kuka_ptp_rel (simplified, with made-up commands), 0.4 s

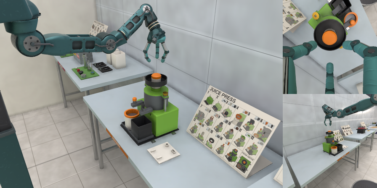R joints 0 72 51 -41 -107 -122, 670 -72 431, 0 0 -100, -23 97 0, 63, tips 0 -40 152, 35 20 152, -35 20 152. Torso joints 705. Base. Camera -126 -999 860, 53 71 -46, 79 -61 -2

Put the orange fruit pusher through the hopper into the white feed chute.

PTP_REL {A1 -0.03, A2 2.86, A3 -1.21, A4 -0.36, A5 -1.27, A6 -1.13}
GRIP(63.7)
